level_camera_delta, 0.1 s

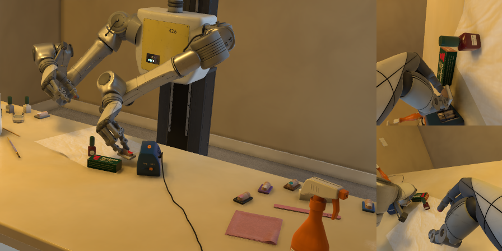R -360 503 1685, 77 59 -24, -29 0 -96, 26, tips 14 21 134, 17 80 135, 7 47 80, -11 43 71. L -157 590 1467, 62 70 -35, 50 -1 87, 4, tips 16 -35 134, 18 -61 135, 7 -49 68, -11 -46 60. Camera 637, 3 32 95, 100 -8 0

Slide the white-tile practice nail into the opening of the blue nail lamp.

R500500500500500500501t500500500i500500500m500500500r500500499 L499500493499487501496t502484495i502513495m500501500r500501501
